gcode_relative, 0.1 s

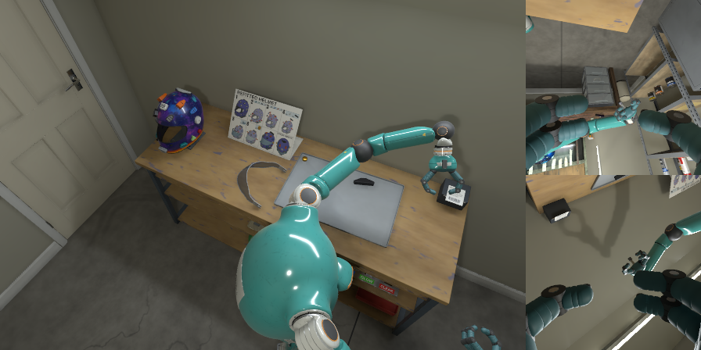R 564 -197 1061, 2 100 -2, -92 3 39, 34, tips 0 -26 130, 12 25 130, -12 25 131. L 550 230 1194, 1 -70 -72, 96 -20 21, 42, tips 0 30 130, 12 -29 131, -12 -29 131. Base. Camera -74 -445 2211, -3 62 -79, 100 -1 -5

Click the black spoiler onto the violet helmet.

T2 G91 G1 X-7.0 Y17.0 Z-15.0 A1.3 B-2.8 C-3.0 S45.5
